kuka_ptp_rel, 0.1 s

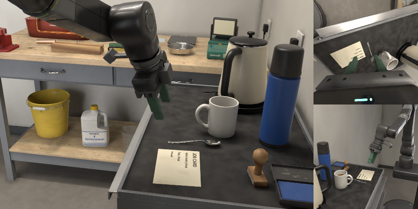R joints -74 24 89 -11 45 90, 292 486 1093, 23 32 -92, 12 93 35, 50. Torso joints 484. Camera 391 -273 1429, -13 91 -40, 99 16 2

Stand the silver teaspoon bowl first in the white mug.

PTP_REL {A1 -0.97, A2 2.47, A3 -1.23, A4 -4.09, A5 1.33, A6 1.83}
